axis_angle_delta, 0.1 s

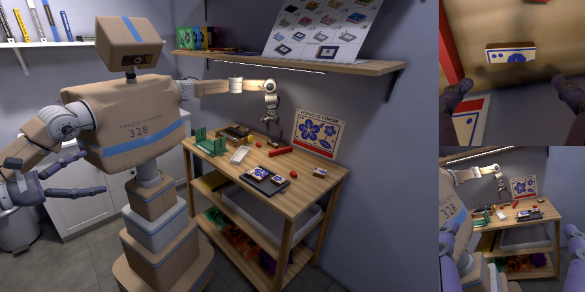R 263 -319 336, 20 98 -7, 95 -21 -24, 126, tips 0 -74 146, 0 74 147. L 365 692 93, 10 22 -97, -90 44 0, 98, tips 0 58 146, 0 -57 147. Base. Camera 787 -484 634, -52 72 -46, 81 58 -1

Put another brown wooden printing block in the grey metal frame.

right position: 0.0 0.0 0.0; rotation: 0.37 0.93 0.00 0.1
left position: 0.0 -0.1 -0.6; gripper: 9.8; thumb: 0.0 -0.2 0.0; index: 0.0 0.0 0.0
base: 0.0 0.0 0.0
